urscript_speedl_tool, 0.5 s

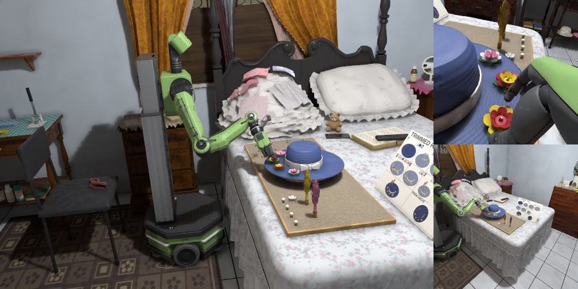R 228 763 1753, 42 90 -5, -3 -4 -100, 33, tips 15 14 124, 16 79 125, 7 43 73, -10 40 65. Base. Camera 872, -3 36 93, 100 7 0

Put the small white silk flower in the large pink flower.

speedl(in_tool([0.040, -0.039, -0.053, 0.05, -0.02, -0.11]), a=5)
rq_move(168)
set_thumb([0.000, 0.000, 0.000])
set_index([0.000, -0.001, 0.002])
set_middle([0.000, 0.000, 0.000])
set_ring([0.000, 0.000, 0.000])
set_base([0.000, 0.000, 0.000])
